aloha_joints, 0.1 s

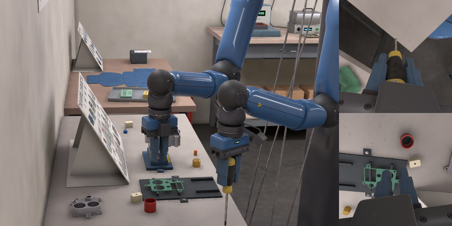R joints -23 16 86 0 -102 -66, 497 -40 159, 0 -1 -100, 100 -1 0, 17. L joints 0 -1 112 0 -110 -78, 419 213 179, 0 0 -100, -98 -20 0, 29. Torso joints 845. Base. Camera 1120 1279 746, -42 -86 -30, -90 44 2
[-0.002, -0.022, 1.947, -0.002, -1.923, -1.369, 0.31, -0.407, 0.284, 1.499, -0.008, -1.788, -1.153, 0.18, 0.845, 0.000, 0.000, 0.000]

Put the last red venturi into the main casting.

[0.005, -0.020, 1.943, 0.000, -1.921, -1.375, 0.00, -0.411, 0.289, 1.491, -0.008, -1.785, -1.150, 0.18, 0.845, 0.000, 0.000, 0.000]
